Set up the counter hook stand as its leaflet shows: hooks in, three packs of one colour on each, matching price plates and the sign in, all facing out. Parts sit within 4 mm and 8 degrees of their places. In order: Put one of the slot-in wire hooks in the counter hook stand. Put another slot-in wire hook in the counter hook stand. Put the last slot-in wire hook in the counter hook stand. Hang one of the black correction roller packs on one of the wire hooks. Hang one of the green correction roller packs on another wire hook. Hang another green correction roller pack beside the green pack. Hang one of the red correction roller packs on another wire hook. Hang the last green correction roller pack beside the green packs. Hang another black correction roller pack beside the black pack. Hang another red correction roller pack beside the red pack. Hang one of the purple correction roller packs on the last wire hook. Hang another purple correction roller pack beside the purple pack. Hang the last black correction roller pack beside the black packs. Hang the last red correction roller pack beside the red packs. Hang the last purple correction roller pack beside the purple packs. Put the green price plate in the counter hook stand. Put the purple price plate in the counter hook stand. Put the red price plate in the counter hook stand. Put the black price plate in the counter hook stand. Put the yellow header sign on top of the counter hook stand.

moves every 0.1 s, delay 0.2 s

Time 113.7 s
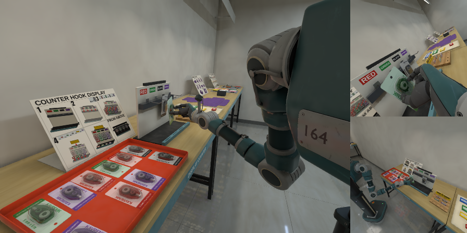C517 R501558475408516535533485593023t515521624i516574625m506545563r490543556l478542551e580574366

R500500524494505508500e479501516
R492500516497503504500e480501512
R490499508
hold
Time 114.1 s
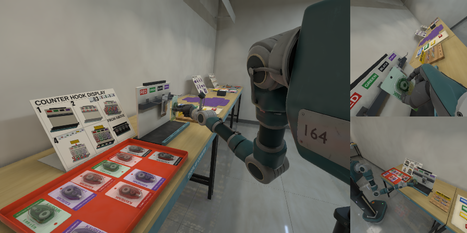C517 R502558486409508540540499592023t515521624i516574625m506545563r490543556l478542551e573574372

R498499499
hold
hold
R500500499
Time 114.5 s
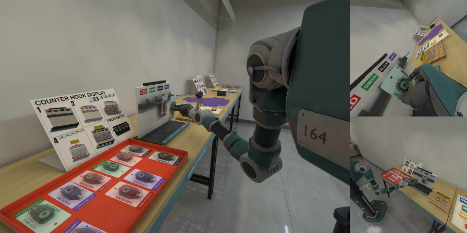C517 R501558487409508540540499591023t515521624i516574625m506545563r490543556l478542551e571574373

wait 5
R499499498
hold
hold
hold
R494502501499500501500t503521495
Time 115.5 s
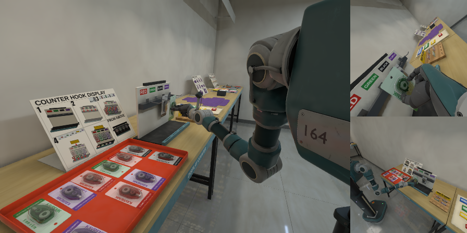C517 R501558487409508540540499591023t515521624i516574625m506545563r490543556l478542551e570575372

R489504502499501501500
R488504503499501501500
R490503502
R493503502
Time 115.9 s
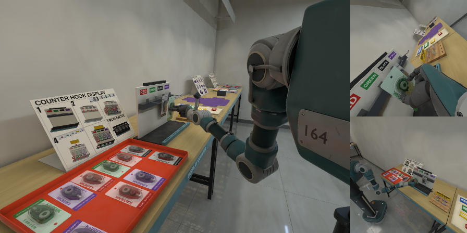C517 R497559488409507541541501591023t516521624i516573625m506545563r490543556l478542551e566575373

R494503502
R496501501
hold
hold
